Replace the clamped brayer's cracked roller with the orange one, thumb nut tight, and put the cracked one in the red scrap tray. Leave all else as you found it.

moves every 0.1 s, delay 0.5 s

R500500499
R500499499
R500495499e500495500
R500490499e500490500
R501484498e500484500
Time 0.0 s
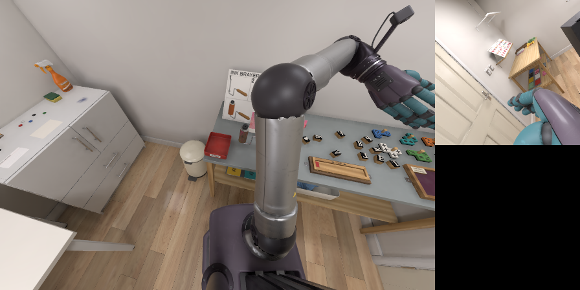C554 R627551316590519462461499408096t515488623i521606624m504606625r487607622l472604602e529537301

R501479498e500480500
R500474499e500477500
R500470499e500475499
R500470499e500474500
R501471498e500474500
R501473499e500474500
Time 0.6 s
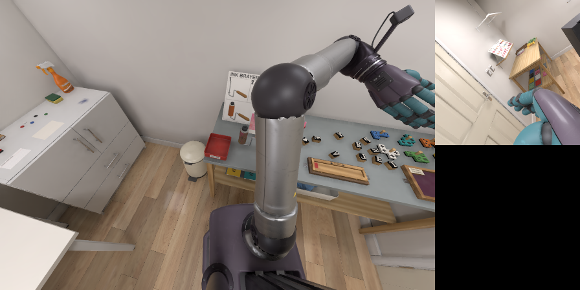C554 R627551316590519462461499408096t515488623i521606624m504606625r487607622l472604602e529538301

R500474499e500474500
R500475499e500474500
R500474498e500474500
R500473499e500474500
R500474499e500474501
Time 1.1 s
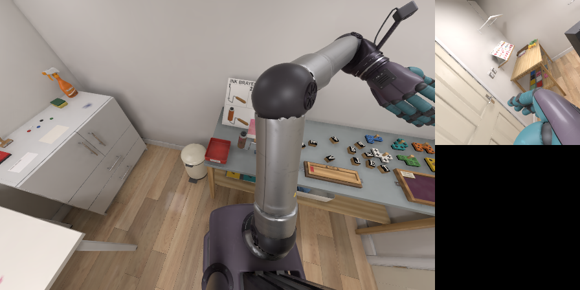C554 R627549316590519462461499408096t515488623i521606624m504606625r487607622l472604602e529538301

R500474499e500474501
R501473498e500474500
R501474498e500475500
R501475498e500475500
R500475499e500475501
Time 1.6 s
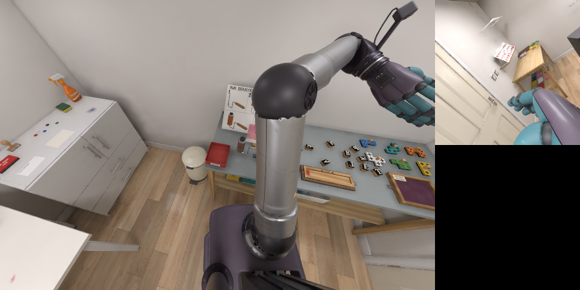C554 R627549316590519462461499408096t515488623i521606624m504606625r487607622l472604602e529538301

R500475499e500474501
R500473499e500474500
R500474499e500474500
R500474498e500474500
R501474498e500474501
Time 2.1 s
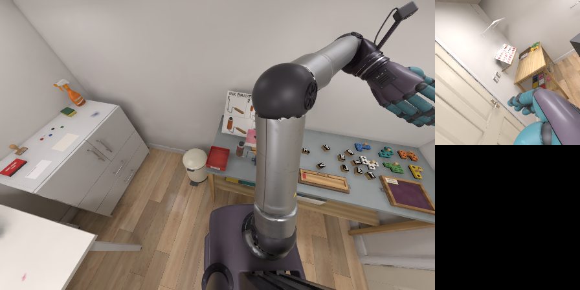C554 R627549316590519462461499408096t515488623i521606624m504606625r487607622l472604602e529538301

R501473498e500474501
R500473499e500474501
R500475499e500474501
R500479499e499474501
R500485498e499479501
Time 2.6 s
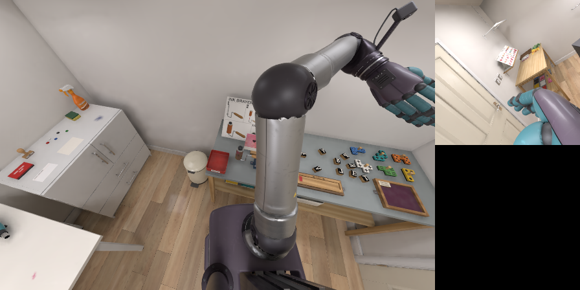C554 R627549316590519462461499408096t515488623i521606624m504606625r487607622l472604602e529538301

R500490498e500487501
hold
hold
hold
hold
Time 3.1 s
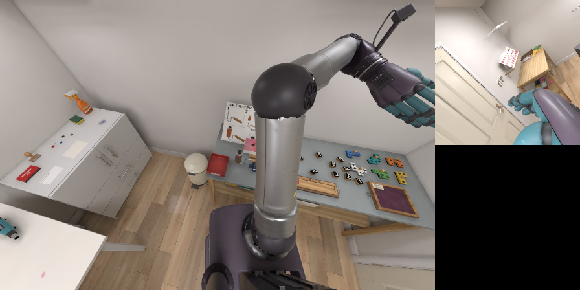C554 R627550316590519462461499408096t515488623i521606624m504606625r487607622l472604602e529538301

hold
Ri501500500r500494501l500499500
Ri502500500m501500500r500467498l502482507
R501500499m502500500r502438474l505451500
Rm502500500r502444453l507437475
Ri501500500r503468451l505456455
Rl503483458
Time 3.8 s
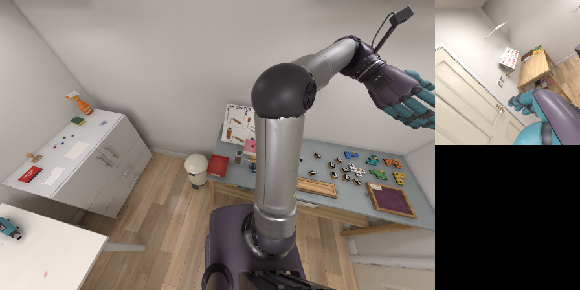C554 R627551316590519462461499408096t515488623i521606624m504606625r487607622l472604602e529537301

Rr500499491l500499479
Rr501500498l501500496
R497503499498497502500t500510501i500486501m500489500r500501496l501501498
R492509501494490507500t500512501i500485501m500488500r500501496
R485518504488480513500t500513501i500487500m500488500
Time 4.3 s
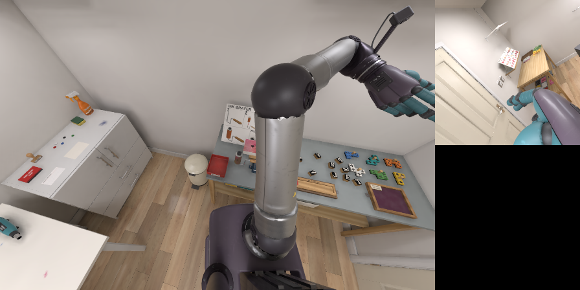C554 R627551316590519462461499408096t515488623i523605624m506606625r490540574l478538573e529537301

R479527507482469520500t500512500i500490500m500488500l500500499
R474534509477462525500t500511500i500495500m500489500
R472538512474458527500t500505500i500495500m500495500
R473540514473456528500i500500499
R474540516472455529500t500507500i500495500m500497500r500500499l500500499
